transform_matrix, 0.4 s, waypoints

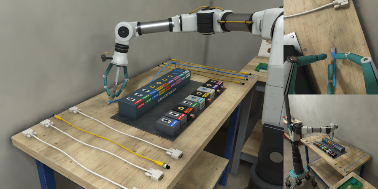R 704 -96 48, 12 19 -98, 66 -75 -7, 23, tips 0 -18 199, 16 9 200, -16 9 200. Base. Camera -15 709 532, 52 -75 -41, -82 -57 0
matrix: 0.746 0.656 0.116 0.704 0.632 -0.752 0.189 -0.096 0.212 -0.068 -0.975 0.048; gripper: 0.023; thumb: 0.000 -0.018 0.199; index: 0.016 0.009 0.200; middle: -0.016 0.009 0.200
base: 0.000 0.000 0.000

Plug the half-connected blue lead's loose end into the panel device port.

matrix: 0.969 0.245 0.029 0.697 0.218 -0.906 0.364 -0.109 0.115 -0.346 -0.931 0.055; gripper: 0.024; thumb: 0.000 -0.018 0.200; middle: -0.016 0.008 0.199
